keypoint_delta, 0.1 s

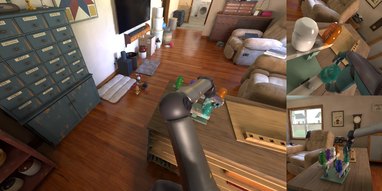R 449 575 503, 1 100 1, 100 -1 2, 65, tips 15 7 124, 24 87 125, 6 87 125, -10 41 64, -22 39 57. Base. Camera 734, 0 69 72, 100 0 0

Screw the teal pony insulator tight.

R500480500483500500515500501t500492500i500508500m500508500r500500500l501500502 B500500500
